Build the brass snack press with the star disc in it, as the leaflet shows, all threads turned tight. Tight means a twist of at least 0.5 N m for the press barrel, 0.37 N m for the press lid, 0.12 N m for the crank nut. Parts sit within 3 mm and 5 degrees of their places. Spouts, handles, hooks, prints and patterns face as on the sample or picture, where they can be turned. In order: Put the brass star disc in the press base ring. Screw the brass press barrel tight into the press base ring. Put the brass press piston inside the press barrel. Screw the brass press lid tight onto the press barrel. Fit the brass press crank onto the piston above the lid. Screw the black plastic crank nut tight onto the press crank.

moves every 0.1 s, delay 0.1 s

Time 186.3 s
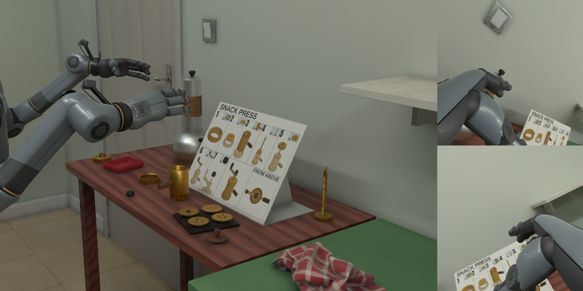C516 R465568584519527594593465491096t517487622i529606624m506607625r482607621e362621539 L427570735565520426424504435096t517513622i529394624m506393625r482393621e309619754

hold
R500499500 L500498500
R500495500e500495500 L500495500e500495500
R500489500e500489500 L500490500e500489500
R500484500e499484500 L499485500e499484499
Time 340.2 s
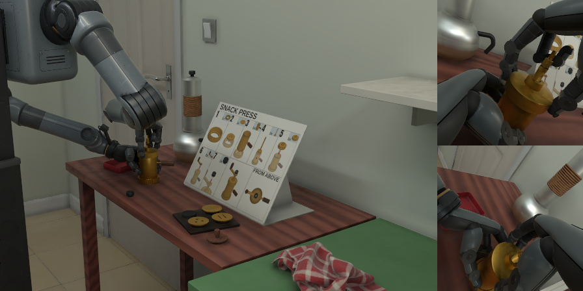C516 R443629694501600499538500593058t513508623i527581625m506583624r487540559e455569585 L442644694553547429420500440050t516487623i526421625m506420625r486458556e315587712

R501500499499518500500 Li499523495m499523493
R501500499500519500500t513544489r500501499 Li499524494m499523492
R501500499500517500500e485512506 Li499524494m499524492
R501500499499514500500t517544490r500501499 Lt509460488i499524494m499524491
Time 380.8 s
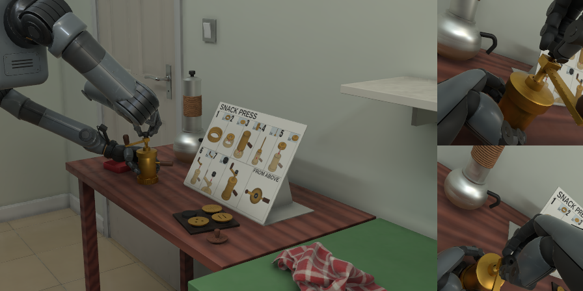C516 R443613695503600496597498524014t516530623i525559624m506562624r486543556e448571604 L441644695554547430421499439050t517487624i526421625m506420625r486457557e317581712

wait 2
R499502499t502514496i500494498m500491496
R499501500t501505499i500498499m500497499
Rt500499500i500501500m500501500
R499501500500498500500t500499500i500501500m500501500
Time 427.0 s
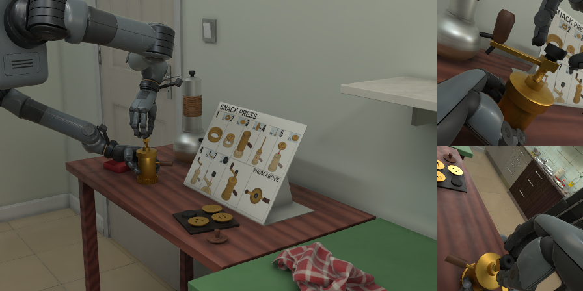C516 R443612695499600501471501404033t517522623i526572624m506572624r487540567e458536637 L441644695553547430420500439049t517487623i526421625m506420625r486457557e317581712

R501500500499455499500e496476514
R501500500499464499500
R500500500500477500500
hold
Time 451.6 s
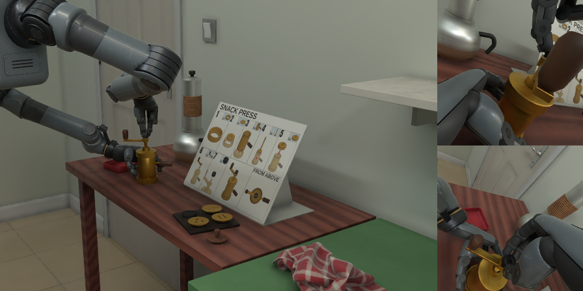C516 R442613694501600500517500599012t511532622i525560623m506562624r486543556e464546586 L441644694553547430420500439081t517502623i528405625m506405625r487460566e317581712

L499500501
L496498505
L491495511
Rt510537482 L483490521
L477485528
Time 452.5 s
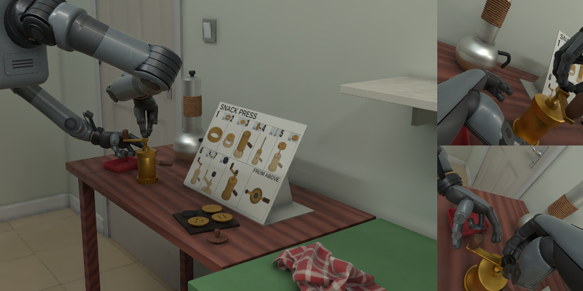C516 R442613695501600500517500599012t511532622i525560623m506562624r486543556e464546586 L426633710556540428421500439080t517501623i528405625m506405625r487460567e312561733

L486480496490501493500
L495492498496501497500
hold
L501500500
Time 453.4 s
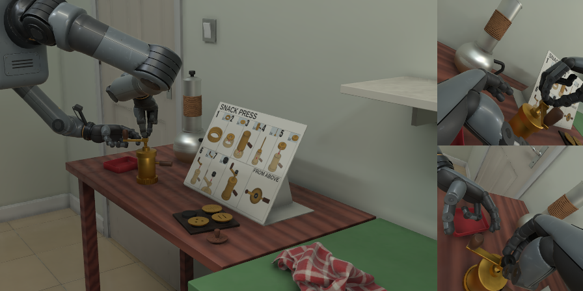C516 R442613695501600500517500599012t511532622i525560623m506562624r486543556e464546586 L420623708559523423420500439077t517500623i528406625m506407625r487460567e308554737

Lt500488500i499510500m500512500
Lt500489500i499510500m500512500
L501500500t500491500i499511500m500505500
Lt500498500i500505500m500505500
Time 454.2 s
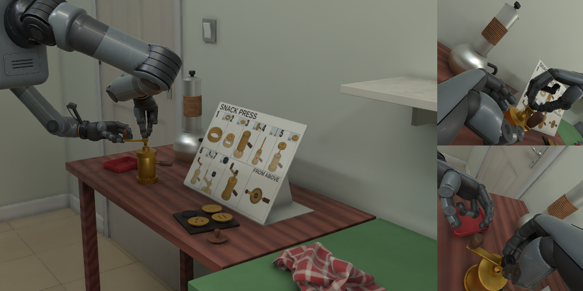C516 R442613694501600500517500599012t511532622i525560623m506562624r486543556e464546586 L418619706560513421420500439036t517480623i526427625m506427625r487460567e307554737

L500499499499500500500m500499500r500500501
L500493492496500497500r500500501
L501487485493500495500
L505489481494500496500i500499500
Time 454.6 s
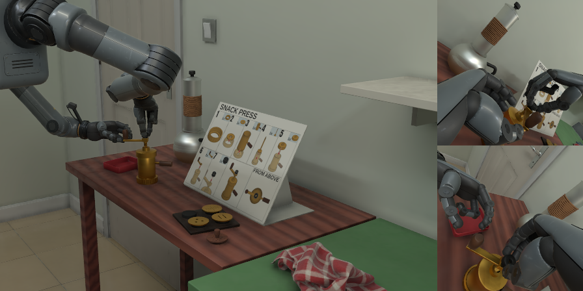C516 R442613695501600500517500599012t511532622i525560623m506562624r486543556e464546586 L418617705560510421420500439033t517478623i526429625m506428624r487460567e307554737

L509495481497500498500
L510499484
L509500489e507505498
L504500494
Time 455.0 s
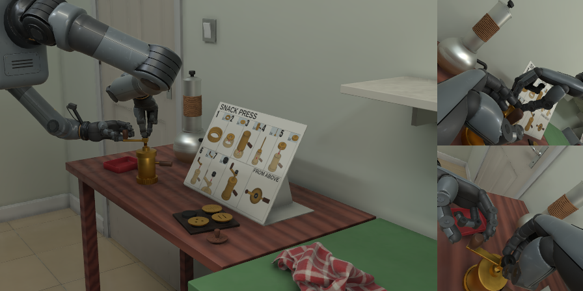C516 R442613694501600500517500599012t511532622i525560623m506562624r486543556e464546586 L422614698561504421420500439034t517478623i526428625m506428624r487460567e308557735

L501500498
hold
hold
Lt500495500i500505500m500505500
hold
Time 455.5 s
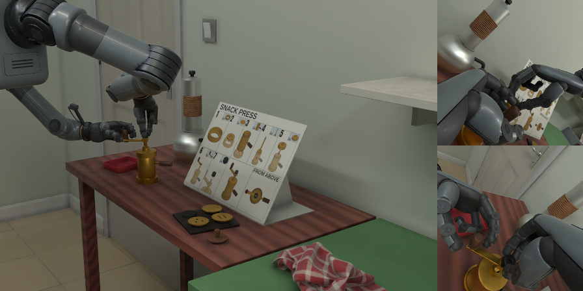C516 R442613695501600500517500599012t511532622i525560623m506562624r486543556e464546586 L423614696561504421421500439034t517478623i526428625m506428624r487460567e309558735

Lt500495500i500505500m500505500
Lt500496500i500505500m500505500
Lt500497500i500505500m500505500
Lt500497500i500501500m500505500
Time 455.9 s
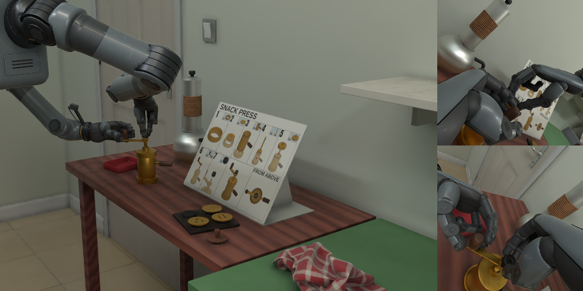C516 R442613694501600500517500599012t512532622i525560623m506562624r486543556e464546586 L423614696561504421420500439022t517473623i525434625m506434625r487460567e309558735

Lt500496500i500499500m500499500
Lt500496500m500499500
Lt500496500
Lt500496500
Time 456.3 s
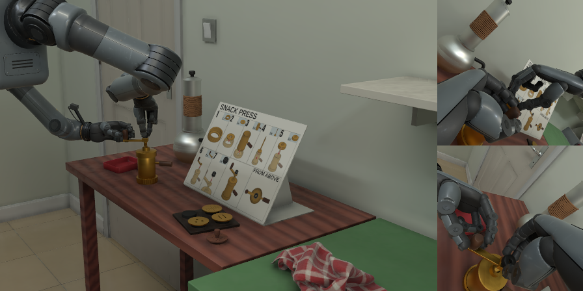C516 R442613694501600500517500599012t511532622i525560623m506562624r486543556e464546586 L423614696561504421421500439018t517468624i525434625m506435625r487460567e309558735

Lt500500499i500502500m500501500
Lt501491497i499507498m500506497r500500499
Lt502482494i499511497m500511496r500500497
Lt503476491i499513496m500513495
Lr500500497
Li499513496r500500497
Lr500500497
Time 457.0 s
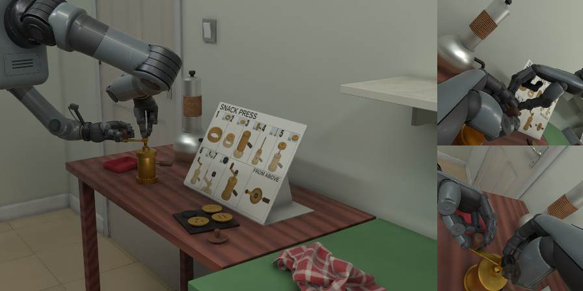C516 R442613694501600500517500599012t512532622i525560623m506562624r486543556e464546586 L423614696561504421420500439012t517465623i525436625m506436624r487460564e309558735

Lr500500497
hold
Lr500499497
hold
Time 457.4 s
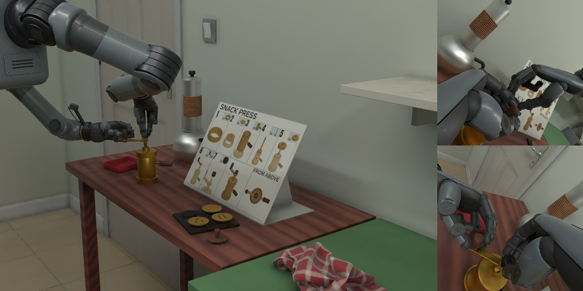C516 R442613694501600500517500599012t512532622i525560623m506562624r486543556e464546586 L423614696561504421420500439012t517465623i525436625m506436624r487460560e309558735

hold
R499501501500506500500 Lr500499499
R499501501500512500500
R499501501500519500500
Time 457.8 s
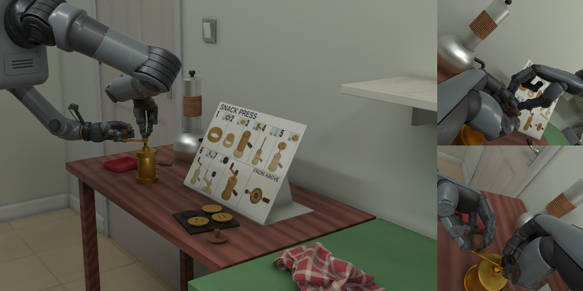C516 R442613695501600500522500598012t511532622i525560623m506562624r486543556e463547586 L423614696561504421420500439012t517465623i525436625m506436624r487458557e309558735

R499501502500524500500t511537482m500478488e492519508 Lm500513495r500499499
R499501502500527500500
R499501502500527500500
R499501502500522500500t516538482i499486494
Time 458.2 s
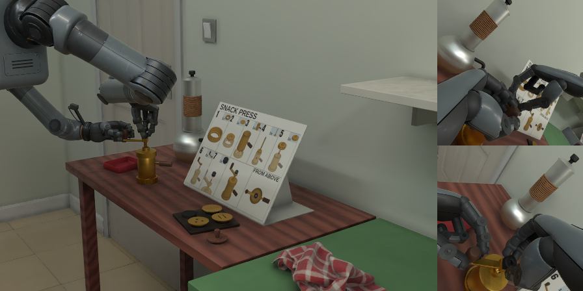C516 R441613695501600500553500585012t506532622i525558623m506562624r486543556e460554589 L423614696561504421421500439012t517465623i525436625m506436625r486457557e309558735

R499501502500517500500
R499501501500514500500
R499501501500510500500t519538482
R499501501499506501500
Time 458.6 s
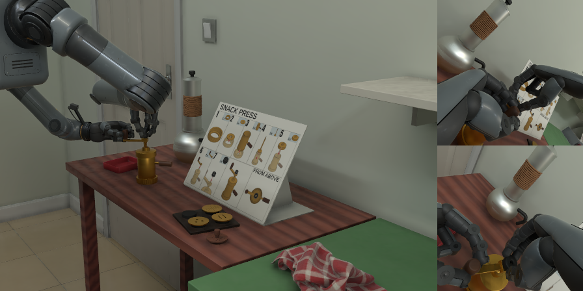C516 R441613695501600500571499570012t505532621i524557623m506562624r486543556e456561593 L423614696561504421420500439012t517465623i525436625m506436625r486457556e309558735

hold
Rt520538482i499488495
R499501501500501500500
Rt521539481
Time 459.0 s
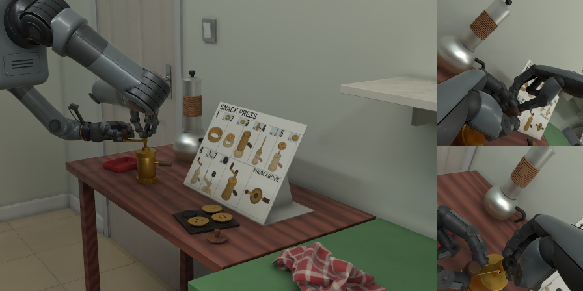C516 R441613695501600499573500568012t506531622i524557623m506562624r486543556e456562594 L423614696561504421420500439012t517464623i525436625m506436625r486457556e309558735

Rt515530489i499490496m500483492
Rt505511498i500496499m500494498
Rt499500500i500501500m500501500
Rt500499500m500501500
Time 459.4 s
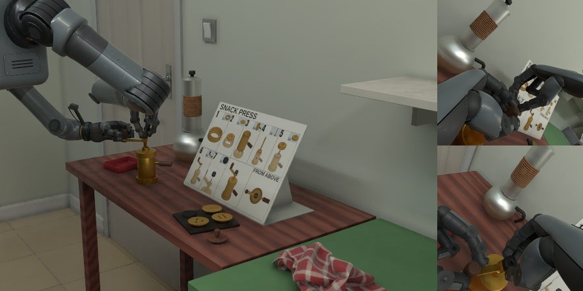C516 R441613695501600499573500568014t505530622i525558623m506563624r486543556e456562594 L423614696561504420420500439012t517465623i525436625m506436625r486457556e309558735

Rt501499500i500502500m500501500
Rt502499500i500503500m500502500
Rt504494500i501507501m500505500r500499502
Rt508489500i501513501m500512499r500499505
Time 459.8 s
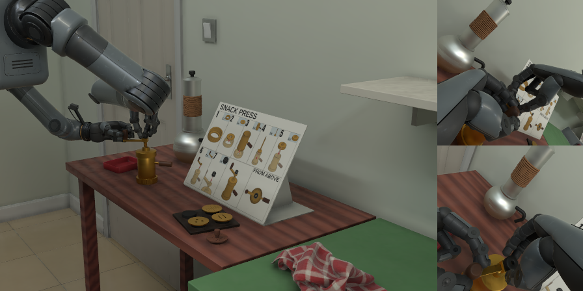C516 R441614695501600499573500568019t505528622i525561623m506566624r486543556e456562594 L423614696561504420420500439012t517465623i525436625m506436625r486457556e309558735

Rt509488501i501515501m500513500r500497506
Rt507493501i501510501m500507500r500498506
Rr500499505
hold
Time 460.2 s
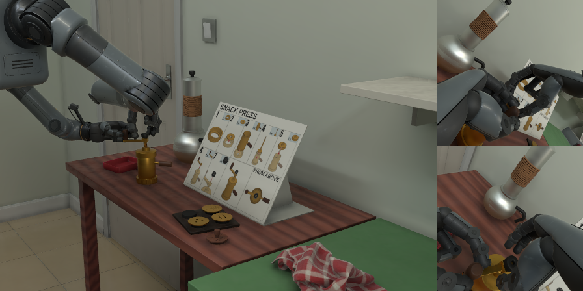C516 R441614696501600499574500568044t515516623i526576625m506578624r487540564e456562594 L423614696561504421420500439012t517465623i525436625m506436625r486457556e309558735

Rt501501500r500500502
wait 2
R501499499
R502499498
hold
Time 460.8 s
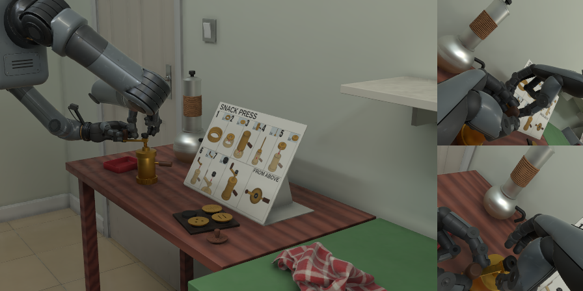C516 R441613695501600499574500568044t516517623i526577625m506578624r487540566e456562594 L423614696561504421420500439012t517465623i525436625m506436625r486457556e309558735

R500499499
R500494500
R500487500e505493501
R501476498500499500500
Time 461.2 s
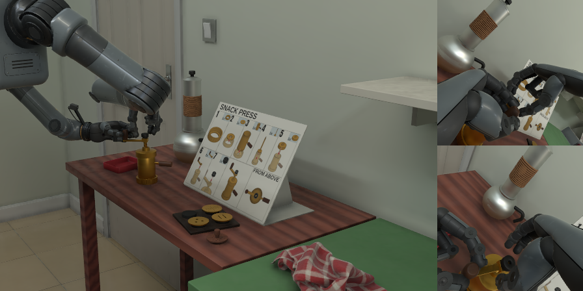C516 R442612695501600499574500568044t516517623i526577625m506578624r487540566e456562594 L423614696561504421420500439012t517465623i525436625m506436625r486457556e309558735

R503470495501497499500
R510476485502492498500
R516487475503486497500
R519496469504483496500
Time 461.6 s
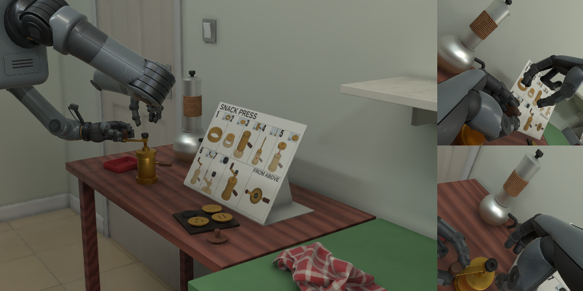C516 R445602691503600501567497574044t516517623i526577625m506577624r487540566e459556589 L423614696561503420420500439012t517465623i525436625m506436625r486457556e309558735

R520499468504483495500e502460450
R519500469503483495500
R519501470503483495500
R520501470503483495500
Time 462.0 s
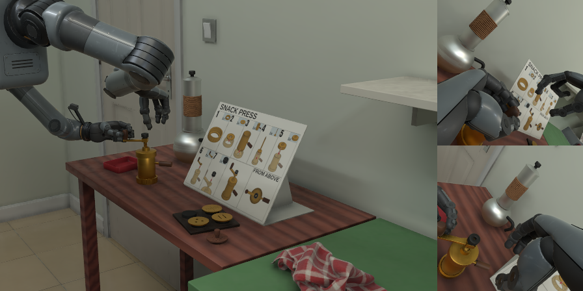C516 R455601676510599509543488590044t516517623i526577625m506577624r487540566e459535564 L423614696561504420420500439012t517465623i525436625m506436625r486457556e309558735

R520501470503483495500
R518500472502484495500
R515500475502486495500
R511501482501490496500
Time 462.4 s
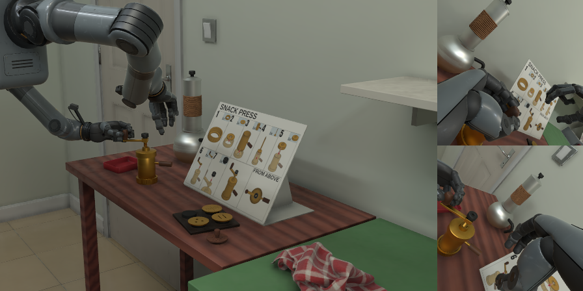C516 R462601665515598514522483596044t516517623i526577625m506577624r487540566e456522555 L423614696561504420420500439012t517465623i525436625m506436625r486457556e309558735

R506501489501494498500
R503500495
R501500498500499500500
hold
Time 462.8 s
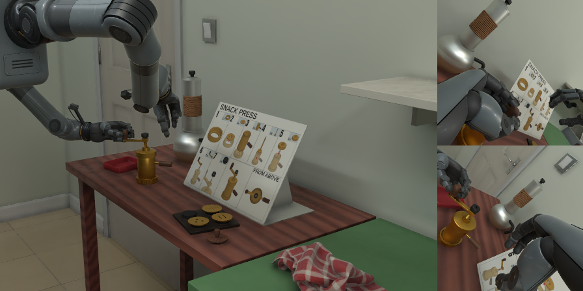C516 R464601661516597517514481597044t516517623i526577625m506577624r487540566e453515552 L423614696561504421420500439012t517465623i525436625m506436625r486457556e309558735

hold
L500500502500502500500
L501500503500505500500t505478492m500513494
L502500505500507500500
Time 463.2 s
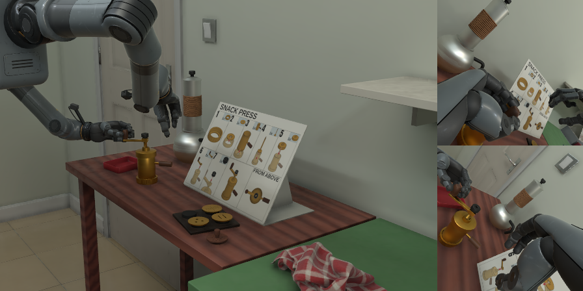C516 R464601661516597516513481597044t516517623i526577625m506577624r487540566e453515552 L423614696559504419419500441012t517465623i525436625m506436625r486457556e309557735

L502500506500509500500
L502500506499509500500
L501500505500507501500
L500500503500504501500
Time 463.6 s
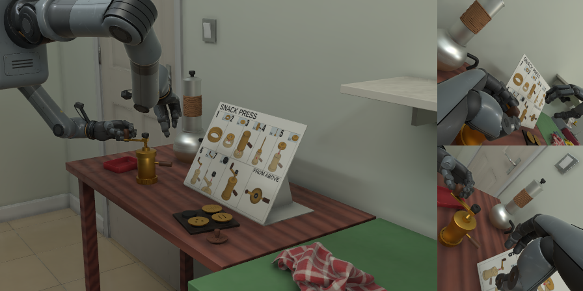C516 R464601661516597516513481597044t516517623i526577625m506577624r487540566e453515552 L423614698549503413413500451012t517465623i525436625m506437624r486457556e316554738

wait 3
Lt502488496i499507498m500507497
Lt501500500i500501500m500501500
Lt500501500i500499500m500499500
Lt500501500i500498500m500498500
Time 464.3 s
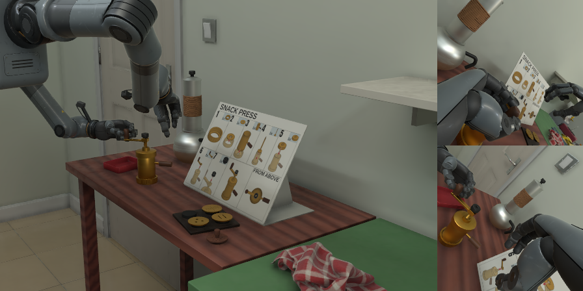C516 R464601661516597516513481597044t516517623i526577625m506577624r487540566e453515552 L423614699547504412412499453016t517467624i525435625m506435625r486457556e318553739

Lt500501500i500498500m500498500
L500500500t500502500i500498500m500498500
Lt500510500i501493500m500492500r500501504
Lt500515500i501488500m500487500r500501505
